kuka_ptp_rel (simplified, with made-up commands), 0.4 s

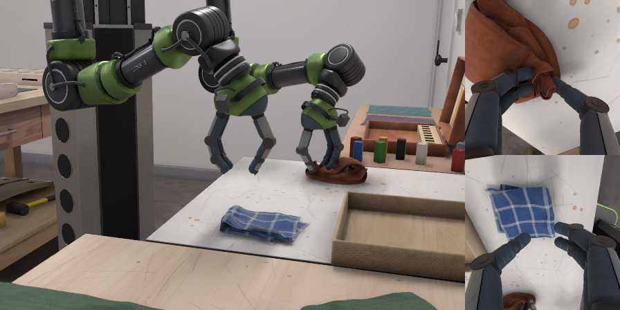R joints -7 -3 119 11 -77 164, 488 -152 928, 0 0 -100, -91 -41 0, 32, tips 0 -25 146, 12 24 147, -12 24 147. L joints 6 -2 105 39 -114 77, 430 194 851, 3 1 -100, -33 -94 -2, 21, tips 0 18 145, 12 -21 146, -12 -21 145. Torso joints 673. Base. Camera 1081 -847 1160, -64 73 -23, 75 66 1

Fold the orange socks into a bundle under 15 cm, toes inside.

L: PTP_REL {A1 0.60, A2 -1.72, A3 5.35, A4 -0.19, A5 0.69, A6 0.47}
L: GRIP(36.7)
L: SET_thumb({thumb_x 0.0, thumb_y -0.8, thumb_z -0.1})
L: SET_index({index_x 0.0, index_y 0.1, index_z -0.1})
L: SET_middle({middle_x 0.0, middle_y -2.2, middle_z 0.3})
